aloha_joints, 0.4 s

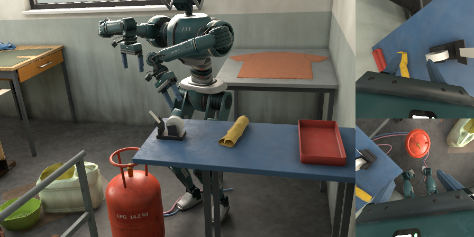R joints 101 20 -82 98 -78 100 -101, 416 -31 267, 0 0 -100, 0 -100 0, 110. L joints 109 39 -117 103 79 -102 53, 471 301 179, 7 60 -80, -10 -79 -60, 66. Torso joints 423. Base. Camera 1534 1395 769, -64 -65 -40, -69 72 -7
[1.901, 0.688, -2.043, 1.803, 1.378, -1.785, 0.923, 0.60, 1.767, 0.353, -1.434, 1.706, -1.358, 1.744, -1.757, 1.00, 0.423, 0.000, 0.000, 0.000]

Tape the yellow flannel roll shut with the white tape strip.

[1.901, 0.691, -2.044, 1.806, 1.376, -1.783, 0.922, 0.60, 1.767, 0.350, -1.435, 1.704, -1.358, 1.745, -1.756, 1.00, 0.423, 0.000, 0.000, -0.140]
